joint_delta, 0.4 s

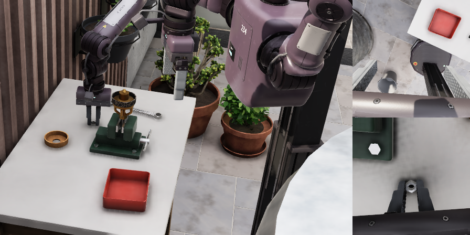R joints 92 42 -126 85 -56 4 -125, 502 -277 815, 0 -1 -100, 98 -18 0, 16. L joints -3 144 31 111 -84 58 132, 383 279 1258, 0 0 -100, 0 -100 0, 110. Torso joints 759. Base. Camera 662 1371 1839, -22 -83 -51, -97 21 9

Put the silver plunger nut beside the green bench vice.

R499500500500501499499516 B500500500
